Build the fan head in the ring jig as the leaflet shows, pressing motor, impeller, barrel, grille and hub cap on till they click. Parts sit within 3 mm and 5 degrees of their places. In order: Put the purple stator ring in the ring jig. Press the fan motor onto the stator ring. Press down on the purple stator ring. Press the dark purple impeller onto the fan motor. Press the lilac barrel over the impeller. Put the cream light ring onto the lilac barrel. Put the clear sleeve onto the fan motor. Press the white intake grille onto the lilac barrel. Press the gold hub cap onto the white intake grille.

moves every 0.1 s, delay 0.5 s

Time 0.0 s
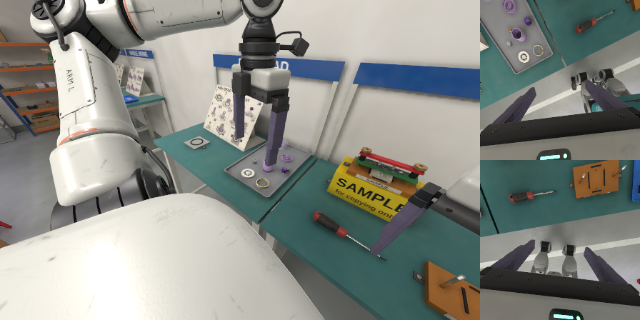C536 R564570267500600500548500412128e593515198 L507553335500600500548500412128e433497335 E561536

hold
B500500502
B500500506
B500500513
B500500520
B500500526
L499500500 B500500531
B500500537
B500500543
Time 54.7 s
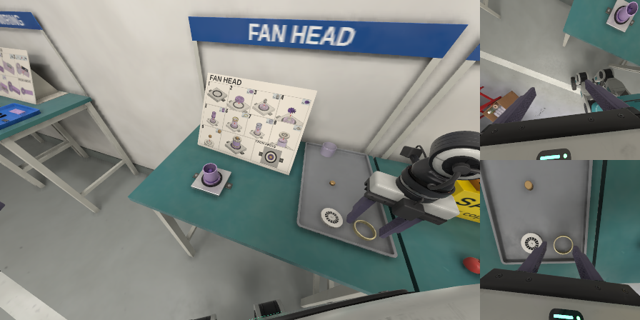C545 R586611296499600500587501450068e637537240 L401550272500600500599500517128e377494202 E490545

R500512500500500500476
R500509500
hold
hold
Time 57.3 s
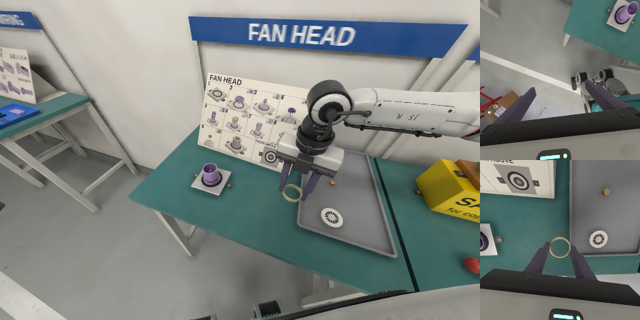C545 R534599317501600499586499450053e606531297 L401550272500600500599500517128e378494202 E490545

R450497521
R450498521
R451500520
R456502519
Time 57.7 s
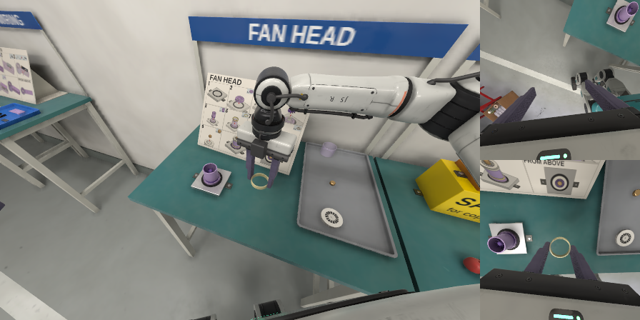C545 R511596325501600499586499450053e584530309 L401550272500600500599500517128e378494202 E490545

R469505514
R483507509
R493505505
hold
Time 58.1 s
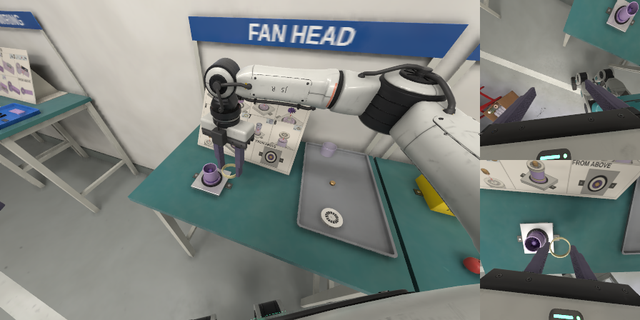C545 R489595334501600499586499450053e560530313 L401550272499600500599501517128e378494202 E490545

hold
hold
R501502501
R500503501
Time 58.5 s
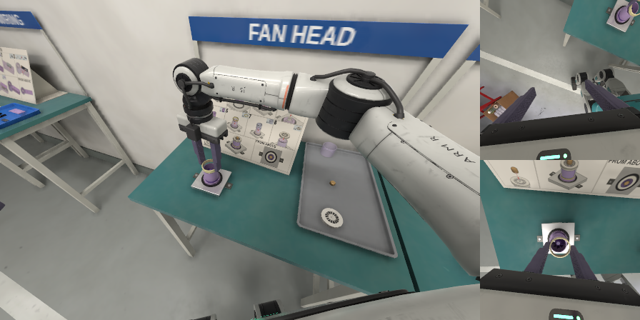C545 R474597340500600499586499450053e543531311 L401550272500600500599500517128e378494202 E490545

R500505500
R500506500
R500504500
R500502500
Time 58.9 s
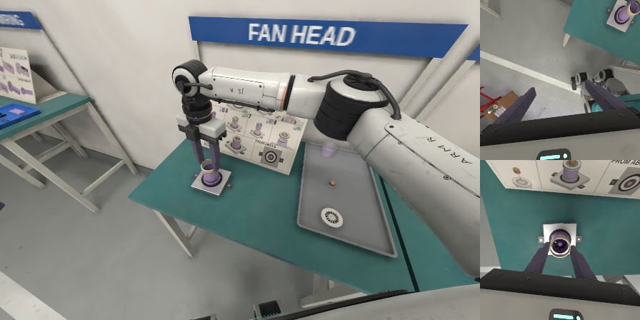C545 R474597341500600500587500450053e543531311 L401550272500600500599500517128e377494202 E490545

hold
hold
R500507500
R500515500
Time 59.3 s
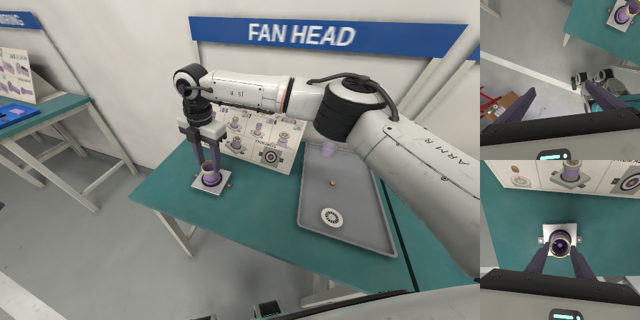C545 R474599341500600500587500450053e543532311 L401550272500600500599500517128e377494202 E490545

R500520500
R500521500
R500519500
R500515500
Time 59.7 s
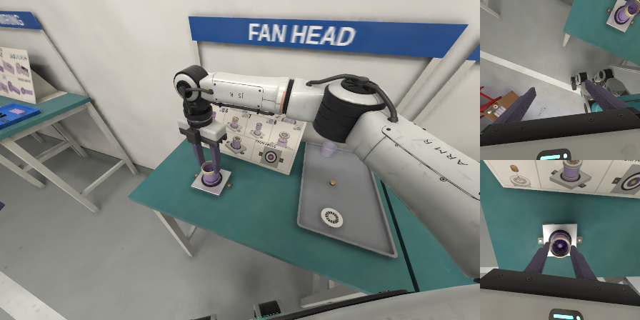C545 R474600341500600500587500450053e543533311 L401550272500600500599500517128e377494202 E490545

R500509500
hold
hold
R500501500500500500515
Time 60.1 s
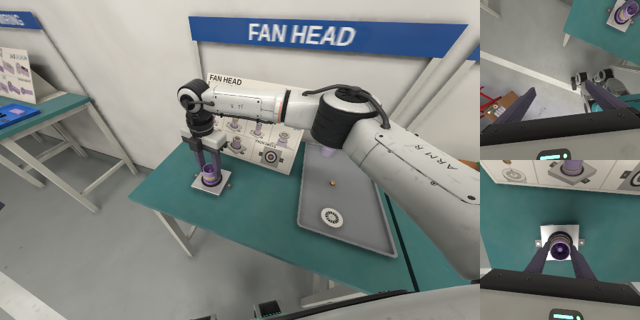C545 R474608341500600500587500450053e543537311 L401550272500600500599500517128e377494202 E490545

hold
hold
hold
hold
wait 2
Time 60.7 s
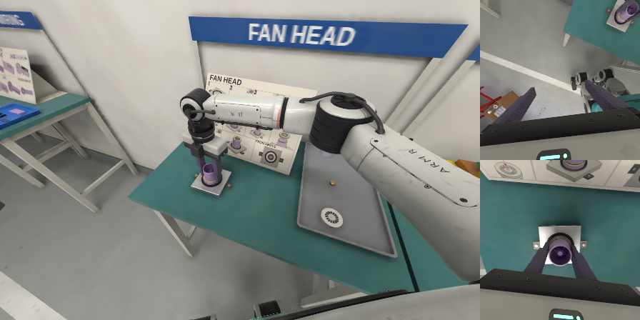C545 R474612341500600500587500450053e543539311 L401550272500600500599500517128e377494202 E490545

hold
R500487500
R500474500
R500468500
R502470499
R509479497
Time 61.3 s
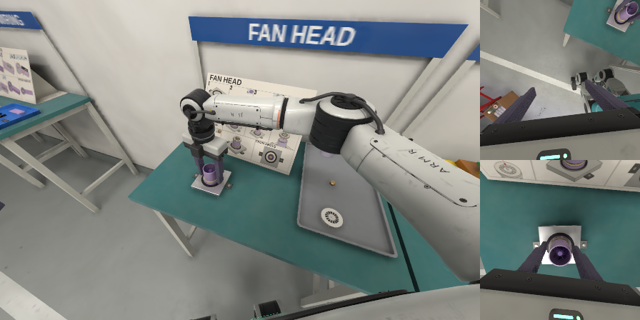C545 R474612341500600500587500450068e543539311 L401550272500600500599500517128e377494202 E490545

R518489494500499500500
R532495490
R544497486e549494503
R551498485499499500500
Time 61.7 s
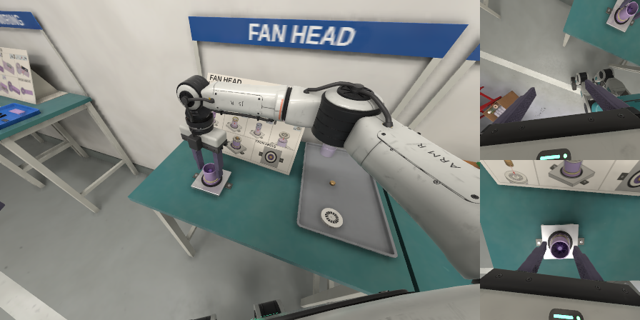C545 R474603341500600500587500450068e543534311 L401550272500600500599500517128e377494202 E490545

R553499485
R554501487499499499500
R554501489
R554501491499499499500
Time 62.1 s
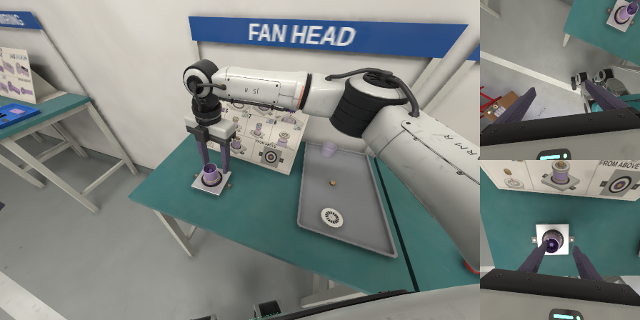C545 R482597338500600501587500451068e553531313 L401550272500600500599500517128e378494202 E490545

R555501493
R555502497499499499500
R555502500
R555502504499499499500
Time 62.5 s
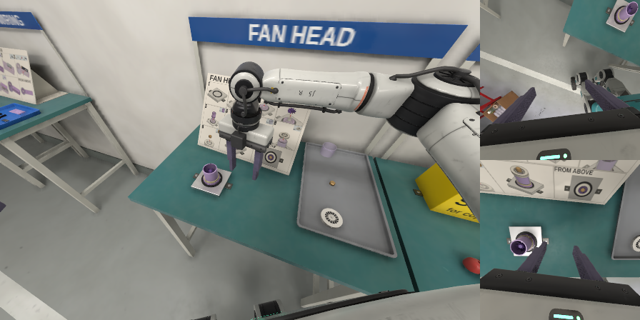C545 R505596332499600501588501452068e578530310 L401550272500600500599500517128e377494202 E490545

R554502508e534500472
R553503513500499500500
R551503518
R549504524500499499500
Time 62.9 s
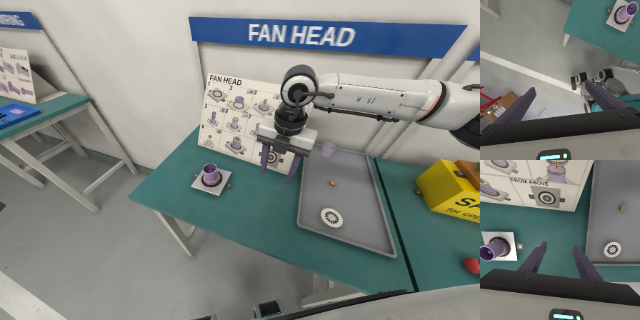C545 R530597329500600501588501453068e600532301 L401550272500600500599500517128e377494202 E490545

R546504529
R542504533500499499500
R538504538
R533505543500499499500
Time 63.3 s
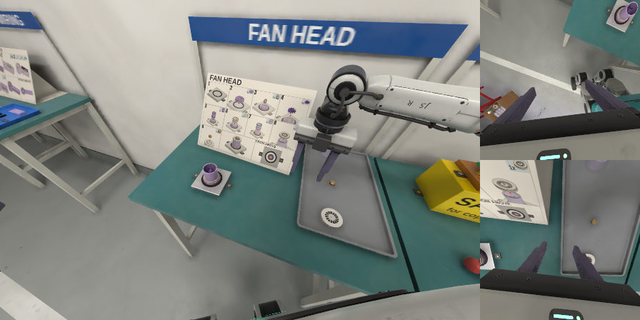C545 R554597332499600500589501454068e616533289 L401550272500600500599500517128e377494202 E490545

R529506546
R524506546501499499500e475497524
R519506546e469500527
R513506540502499499500e468503525
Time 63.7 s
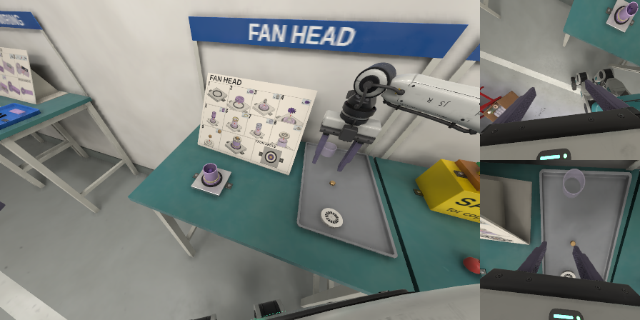C545 R574599345499600500590500456068e620534284 L401550272500600500599500517128e377494202 E490545

R508508530
R504505518
R500503507
hold
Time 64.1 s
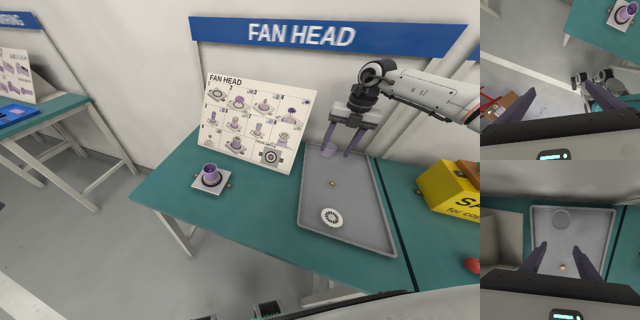C545 R588602364499600498590500457068e611534293 L401550272500600500599500517128e377494202 E490545

hold
hold
hold
R500499501
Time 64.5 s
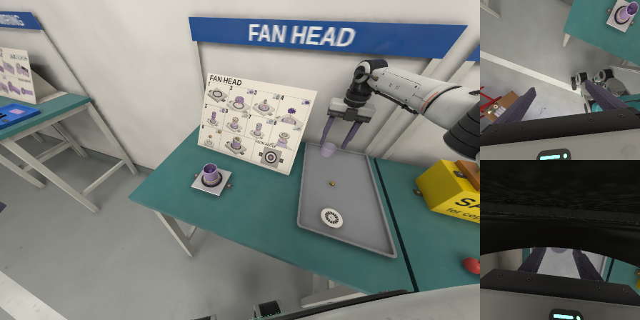C545 R593605377500600499591500458068e599536302 L401550272500600500599500517128e377494202 E490545

R499499501
hold
hold
hold
R500506501
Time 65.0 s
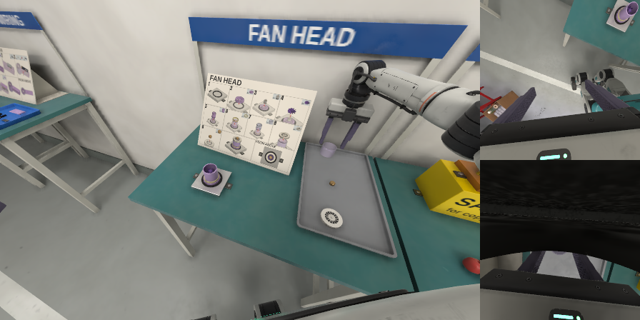C545 R593605377500600500591500458068e599536302 L401550272500600500599500517128e377494202 E490545

R500513501
R500515500
R500513499
R500507500
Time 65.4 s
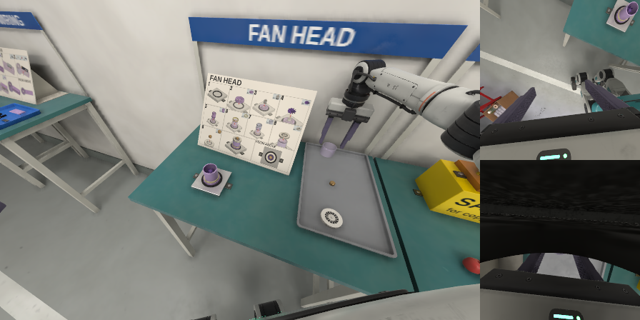C545 R592605377500600500591500458068e599536302 L401550272500600500599500517128e377494202 E490545

hold
hold
R500500500500500500476
hold
